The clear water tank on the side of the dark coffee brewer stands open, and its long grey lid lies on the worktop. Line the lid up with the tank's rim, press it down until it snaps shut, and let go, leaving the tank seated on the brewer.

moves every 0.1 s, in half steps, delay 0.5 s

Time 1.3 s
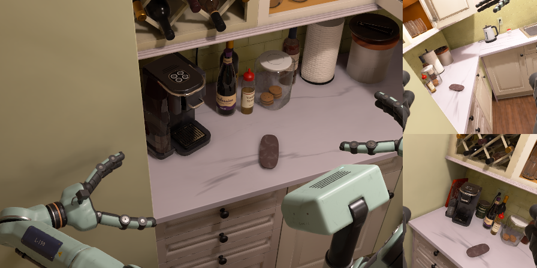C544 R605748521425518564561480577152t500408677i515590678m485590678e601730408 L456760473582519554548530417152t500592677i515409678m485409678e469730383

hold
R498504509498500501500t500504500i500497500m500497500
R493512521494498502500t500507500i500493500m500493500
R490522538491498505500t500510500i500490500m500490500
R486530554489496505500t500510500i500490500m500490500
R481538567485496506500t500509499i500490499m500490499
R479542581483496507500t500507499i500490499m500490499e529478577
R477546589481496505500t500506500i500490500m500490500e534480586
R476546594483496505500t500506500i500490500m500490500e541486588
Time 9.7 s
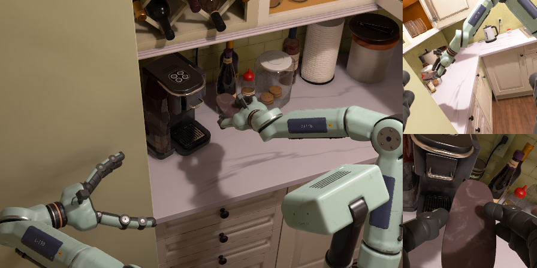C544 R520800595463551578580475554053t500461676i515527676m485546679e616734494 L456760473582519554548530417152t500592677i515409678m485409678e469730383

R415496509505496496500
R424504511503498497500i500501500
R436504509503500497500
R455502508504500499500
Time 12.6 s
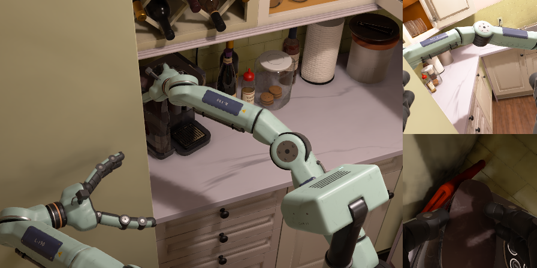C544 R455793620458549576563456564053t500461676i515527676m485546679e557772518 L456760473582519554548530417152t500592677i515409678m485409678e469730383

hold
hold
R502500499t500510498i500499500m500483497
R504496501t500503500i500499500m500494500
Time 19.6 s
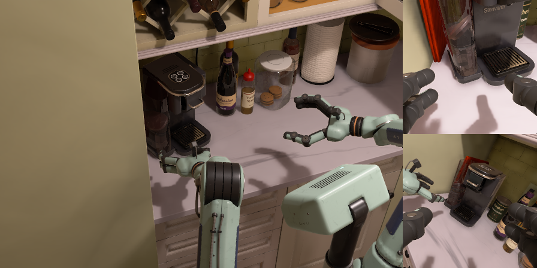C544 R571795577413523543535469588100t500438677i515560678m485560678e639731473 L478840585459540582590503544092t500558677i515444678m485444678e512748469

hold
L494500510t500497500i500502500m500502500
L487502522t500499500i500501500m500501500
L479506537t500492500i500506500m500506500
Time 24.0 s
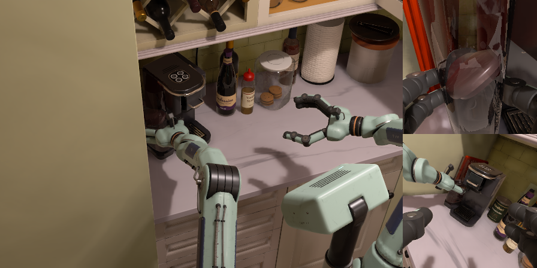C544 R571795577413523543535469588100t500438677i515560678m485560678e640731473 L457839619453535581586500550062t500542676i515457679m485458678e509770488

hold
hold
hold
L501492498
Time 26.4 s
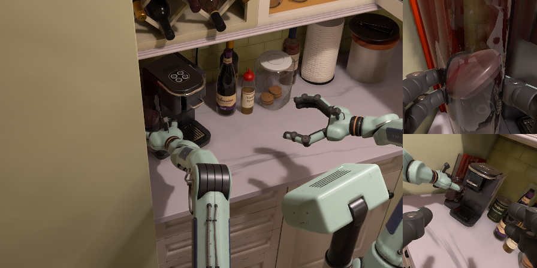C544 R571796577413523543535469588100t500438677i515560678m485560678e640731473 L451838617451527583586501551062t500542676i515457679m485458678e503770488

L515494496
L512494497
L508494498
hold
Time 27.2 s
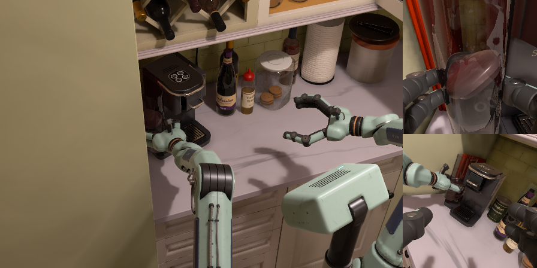C544 R571796577413523543535469588100t500438677i515560678m485560678e640731473 L454838616450525583586501552062t500542676i515457679m485458678e506770487

R499500488506496492500 L514490467
R498498486508496490500 L516490460
R498498484507496488500 L518492452
R496500485507494488500 L520494445
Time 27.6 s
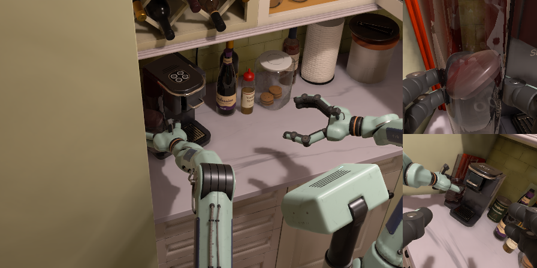C544 R571796577413523543535469589100t500438677i515560678m485560678e639731473 L455838616450525583586501552062t500542676i515457679m485458678e506769487

R496500485507494488500 L523492440
R498500486509494487500 L525492439
R496498485509496489500 L527492439e516466469
R496498485508496490500 L524492437502498499500e516468469
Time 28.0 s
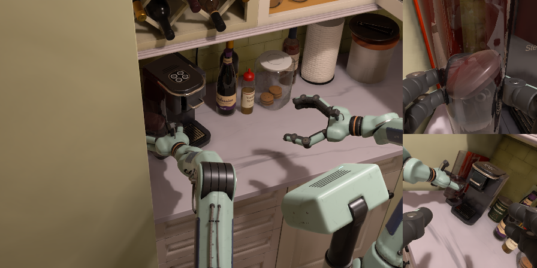C544 R571796576413526541531464588100t500438677i515560678m485560678e639731472 L457838610450525583586501552062t500542676i515457679m485458678e506765484

R496500485507494488500 L524494437e514470469
R498500486509494487500 L524492437e512470470
R498500486509494487500 L529492438501500502500e514472469
R498500486507494488500 L531492440e515474471
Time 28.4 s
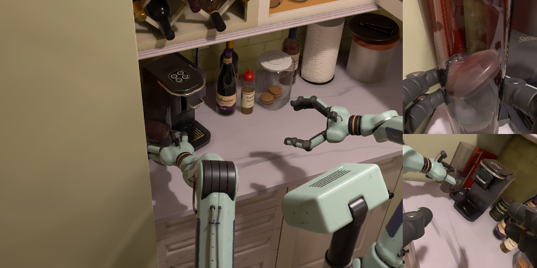C544 R570796573414533539523455587100t500438677i515560678m485560678e638729468 L462838596450525583586501551062t500542676i515457679m485458678e508755476

R496500487508496490500 L540492450504504505500e518480476
R496500487509496489500 L550492461504508507500e522486482
R496498485509494487500 L559490480503512510500e525494487
R496498485507494488500 L563488497503516512500e525500493
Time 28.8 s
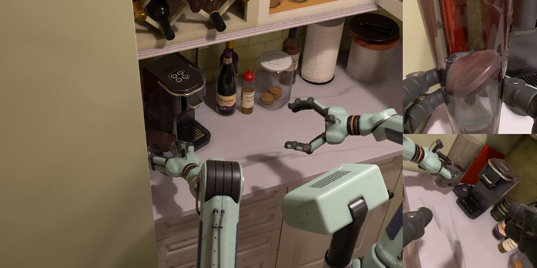C544 R569797570416538538515449584100t500438677i515560678m485560678e637729465 L468837583450526583586500552062t500542676i515457679m485458678e511749470

R496500487507494488500 L563488510504518513500e525506501
R496500487507496488500 L561490517504518515500
R496500487508496490500 L559488519506518515500
R496500487506496492500 L559488519506516515500
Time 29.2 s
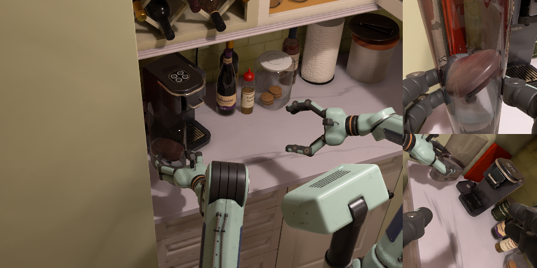C544 R568797567418542537507442581100t500438677i515560678m485560678e636728461 L477836574453524585588502548062t500542676i515457679m485458678e514745465

R499500490504496493500 L555488518505514517500
R500500494503498495500 L550490515505512519500
R499498496501498498500 L538492510507508519500
L529492509508504521500
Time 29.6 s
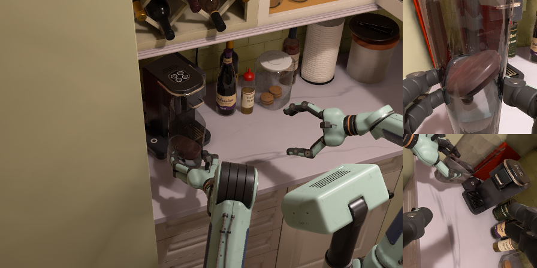C544 R567797564420548537499438578100t500438677i515560678m485560678e635727458 L491834576462518591593510536062t500542676i515457679m485458678e519747466

L521492507508502521500
L520494505508500523500
L518494503508500523500
L518494505508500521500
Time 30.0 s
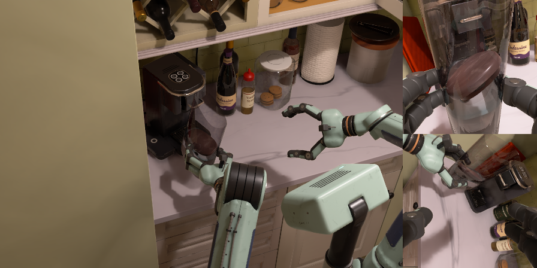C544 R567797563422550537494436576100t500438677i515560678m485560678e635727457 L502833580470512595594521527062t500542676i515457679m485458678e525750467

L516494506508500521500
L518496505508500523500
L518494505508498523500e539530508
L518492505508498521500e539528506
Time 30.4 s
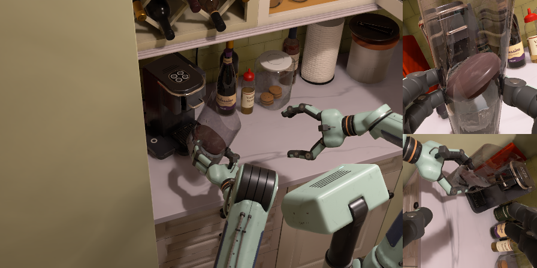C544 R567797563422550536494436576100t500438677i515560678m485560678e635727457 L507832582470503595590534527062t500542676i515457679m485459678e533755470

L518494503507500519500e533526506
L514496505507500519500e527526507
R499500498 L512494505507500517500e522524506
L511494503506500513500
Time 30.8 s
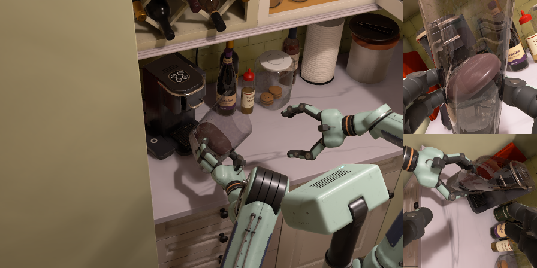C544 R567797563422550536494436576100t500438677i515560678m485560678e635727457 L511832583470495595584546529062t500542676i515457679m485459678e540760472

L508494500505500511500
L504496501504500507500
hold
hold
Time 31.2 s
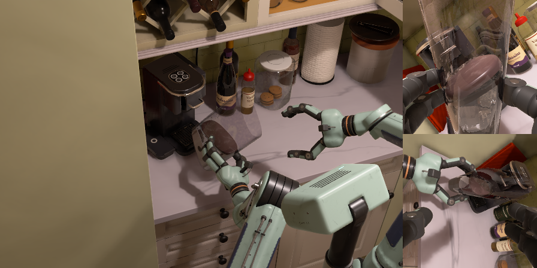C544 R567797563422550536494436576100t500438677i515560678m485560678e635727457 L514832584471487595577555531062t500542676i515457679m485459678e545765473

hold
hold
L500494500503500503500
hold
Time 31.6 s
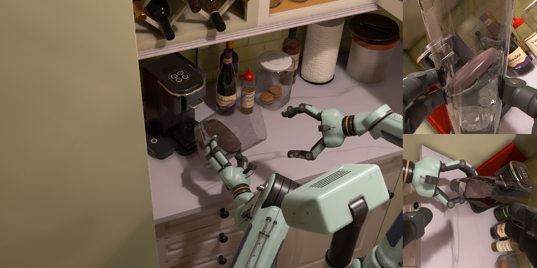C544 R567797563422550536494436576100t500438677i515560678m485560678e635727457 L516832585472484595574559532062t500542676i515457679m485459678e547767473

R501498496
hold
hold
hold
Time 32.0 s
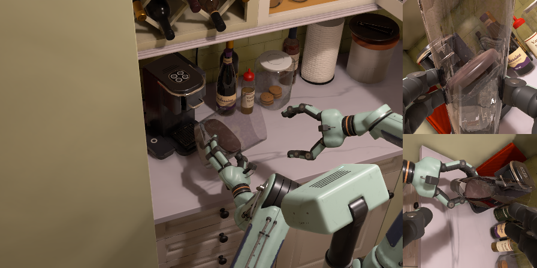C544 R567797563422550536494436576100t500438677i515560678m485560678e635727457 L516832585472484595574559532062t500542676i515457679m485459678e547767474

hold
hold
hold
hold
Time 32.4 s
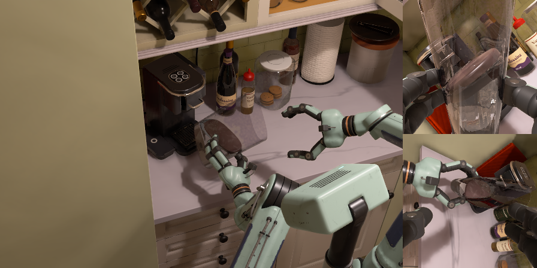C544 R567797562422550536494436576100t500438677i515560678m485560678e635727456 L516831585472483594573560532062t500542676i515457679m485459678e547768474

hold
hold
hold
hold
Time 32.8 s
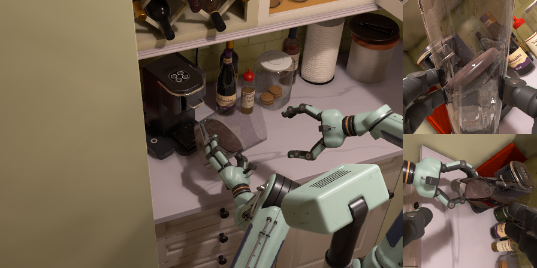C544 R567797562422550536494436576100t500438677i515560678m485560678e635727456 L516832585472483594573560532062t500542676i515457679m485459678e547768474

hold
hold
hold
hold
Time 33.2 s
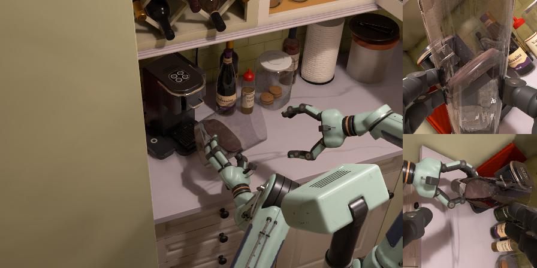C544 R567797562422550536494436576100t500438677i515560678m485560678e635727456 L516831585472483594573560532062t500542676i515457679m485459678e547768474

hold
hold
hold
L499494498503500503500
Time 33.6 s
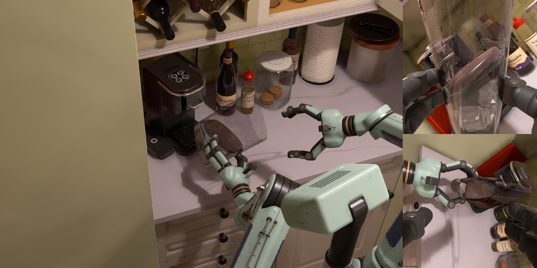C544 R567797562422550536494436576100t500438677i515560678m485560678e635727456 L516832585472483594573560532062t500542676i515457679m485459678e547768474

L499496498505500505500
L500496500508502506500
L500496500508502508500
L500496500508502508500
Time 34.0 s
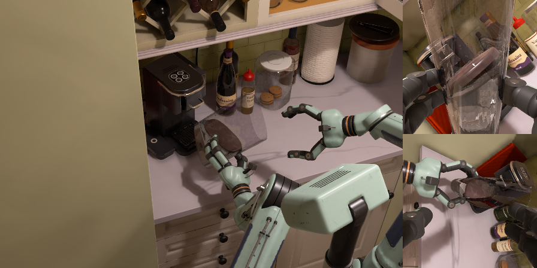C544 R567797562422550536494436576100t500438677i515560678m485560678e635727456 L516832585472483594573560532062t500542676i515457679m485459678e547768474

L500496500507502509500
L498496501506500507500
L498496501508500506500
L499496498508502508500
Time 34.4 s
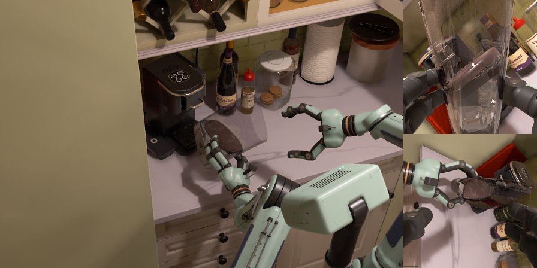C544 R567797562422550536494436576100t500438677i515560678m485560678e635727456 L516832585473480594572561534062t500542676i515457679m485459678e548770475

L499496498507502509500
L500494500508502506500
L498494501508500506500
L500496500507500509500
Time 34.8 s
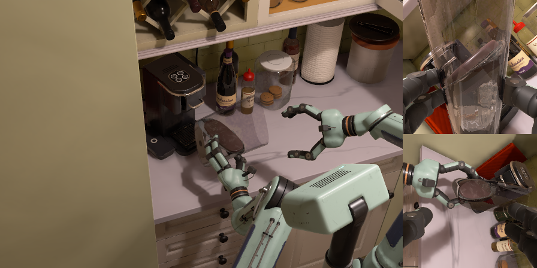C544 R567797562422550536494436576100t500438677i515560678m485560678e635727456 L515832585475475594570562535062t500542676i515457679m485459678e550774476

L500496500507502509500
L500496500508502506500
L498496501507502504500
L498496501505500505500
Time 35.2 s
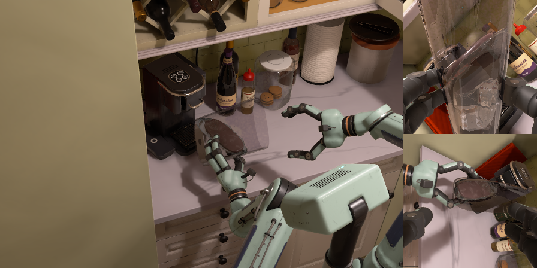C544 R567797562422550536494436576100t500438677i515560678m485560678e635727456 L515832585477470593567564537062t500542676i515457679m485459678e551777478

L498494499506500507500
hold
L498496501503500503500
hold
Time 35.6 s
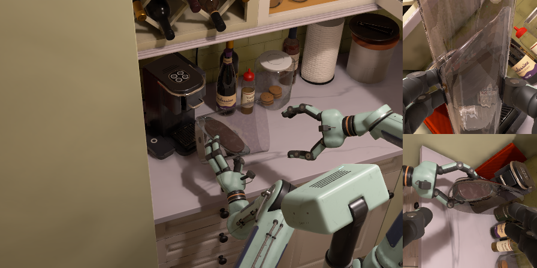C544 R567797562422550536494436576100t500438677i515560678m485560678e635727456 L516832585480466592565565539062t500542676i515457679m485459678e552781480

L500494500502500501500
hold
hold
hold
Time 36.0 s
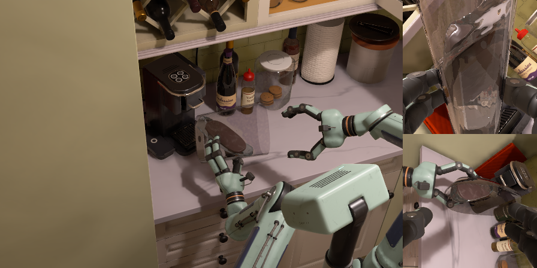C544 R567797562422550536494436576100t500438677i515560678m485560678e635727456 L515832585481463591563566540062t500542676i515457679m485459678e552783480

hold
L500496500
hold
hold
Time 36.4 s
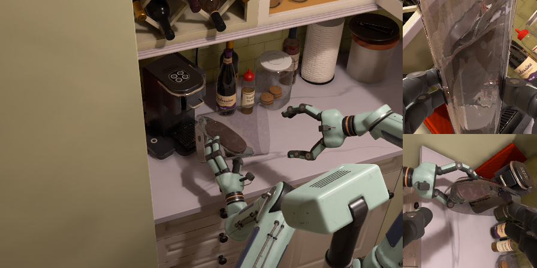C544 R567797562422550536494436576100t500438677i515560678m485560678e635727456 L515832585481462591563566541062t500543676i515457679m485459678e552783480

hold
hold
hold
hold
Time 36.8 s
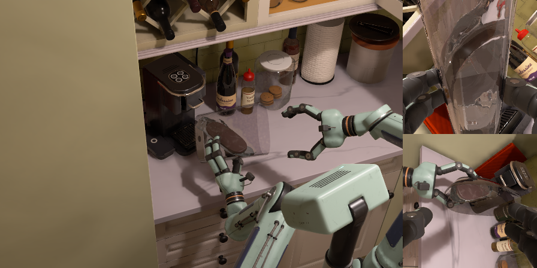C544 R567797562422550536494436576100t500438677i515560678m485560678e635727456 L515832585481462591563566541062t500543676i515457679m485459678e552783480

hold
hold
hold
hold
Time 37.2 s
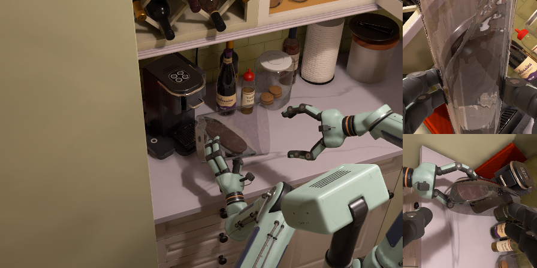C544 R567797562422550536494436576100t500438677i515560678m485560678e635727456 L515832585481462591563566541062t500543676i515457679m485459678e552783480

hold
hold
Rt500494500i500494500m500494500
Rt500503503i500481500m500481500
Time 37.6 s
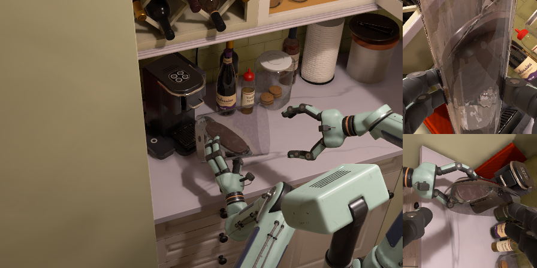C544 R567797562422550536494436576100t500438677i515560678m485560678e635727456 L515832585481462591563566541062t500543676i515457679m485459678e552783480

Rt500495501i500487502m500484501
Rt500486498i500489502m500486501
Rt500479496i500489502m500487501
Rt500483496i500487501m500486500
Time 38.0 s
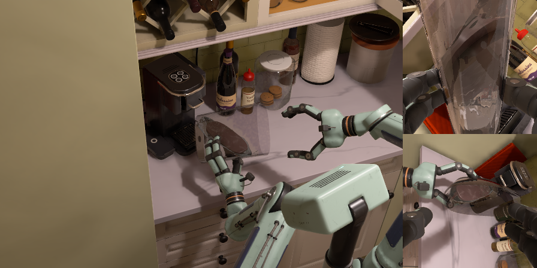C544 R567797562422550536494436576100t500438677i515560678m485560678e635727456 L515832585481462591563566541062t500543676i515457679m485459678e552783480

Rt500488498i500487501m500486500
Rt500491498i500486500m500486499
Rt500492498i500486499m500487499
Rt500492498i500485498
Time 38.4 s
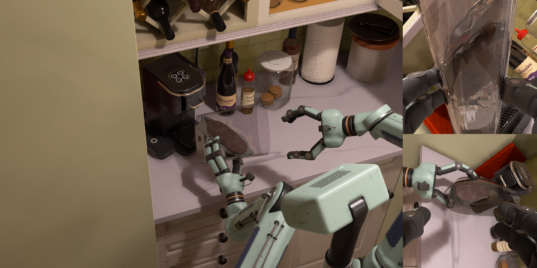C544 R567797562422550536494436576093t500427677i515545680m485542679e635727456 L515832585481462591563566541062t500543676i515457679m485459678e552783480

Rt500493498i500487498
Rt500493498
Rt500493498i500495499
Rt500493498
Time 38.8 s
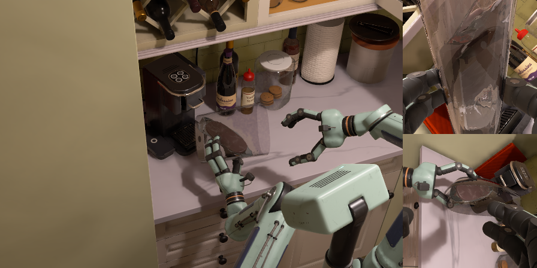C544 R567797562422550536494436576093t500411674i515528681m485525679e635727456 L515832585481462591563566541062t500543676i515457679m485459678e552783480

Rt500493497
Rt500492496
Rt500492495
Rt500493496
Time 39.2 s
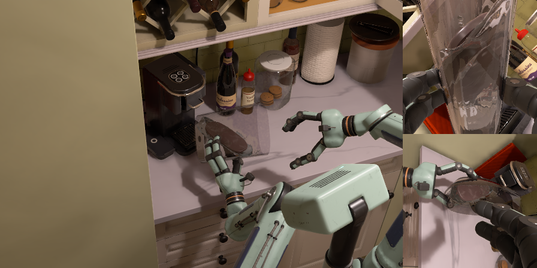C544 R567797562422550536494436576092t500402671i515514678m485518678e635727456 L515832585481462591563566541062t500543676i515457679m485459678e552783480

Rt500494496
Rt500495497
Rt500494496
Rt500495496
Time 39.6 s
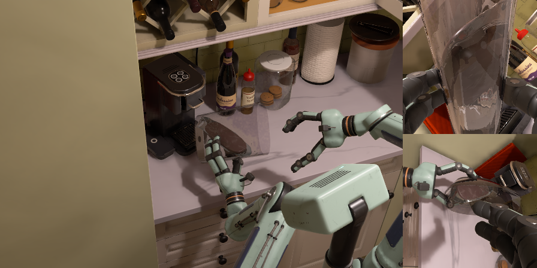C544 R567797562422550536494436576101t500392667i515513678m485518678e635727456 L515832585481462591563566541062t500543676i515457679m485459678e552783480

Rt500496497
hold
hold
Rt500501501
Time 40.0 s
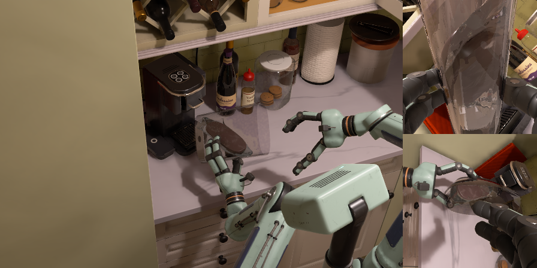C544 R567797562422550536494436576109t500384662i515513678m485518678e635727456 L515832585481462591563566541062t500543676i515457679m485459678e552783480

hold
hold
hold
hold
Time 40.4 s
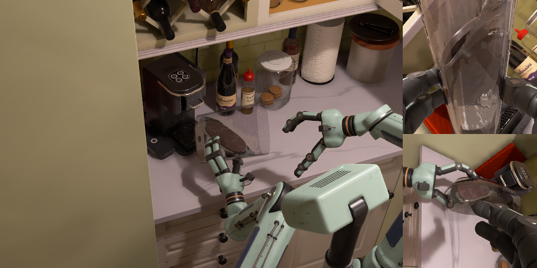C544 R567797562422550536494436576114t500379658i515513678m485518678e635727456 L515832585481462591563566541062t500543676i515457679m485459678e552783480

hold
hold
hold
hold
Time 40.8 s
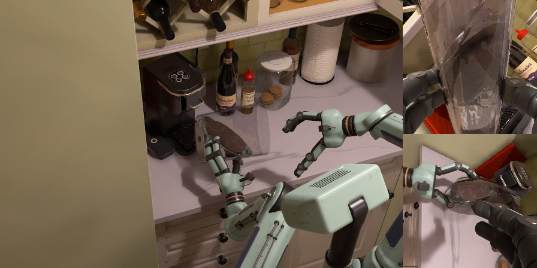C544 R567797562422550536494436576113t500380659i515513678m485518678e635727456 L515832585481462591563566541062t500543676i515457679m485459678e552783480

Rt500499499
hold
hold
Rt500499499
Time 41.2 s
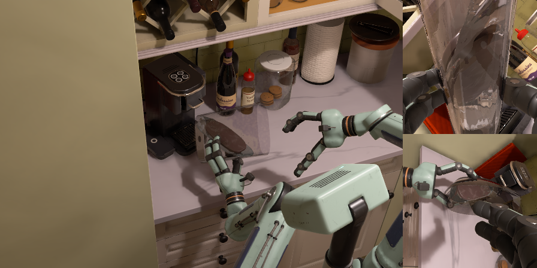C544 R567797562422550536494436576113t500380660i515513678m485518678e635727456 L515832585481462591563566541062t500543676i515457679m485459678e552783480

hold
hold
hold
hold
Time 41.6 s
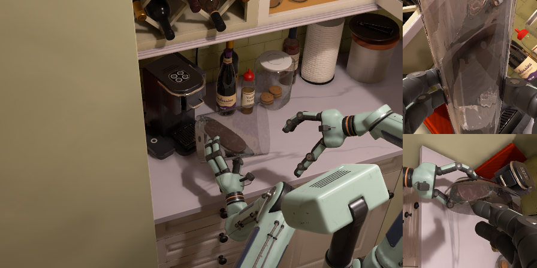C544 R567797562422550536494436576113t500380659i515513678m485518678e635727456 L515832585481462591563566541062t500543676i515457679m485459678e552783480

hold
hold
hold
hold
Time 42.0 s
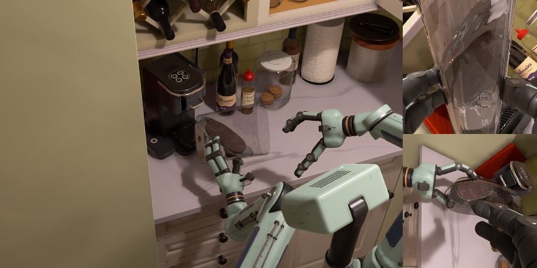C544 R567797562422550536494436576114t500379658i515513678m485518678e635727456 L515832585481462591563566541062t500543676i515457679m485459678e552783480

hold
hold
hold
hold
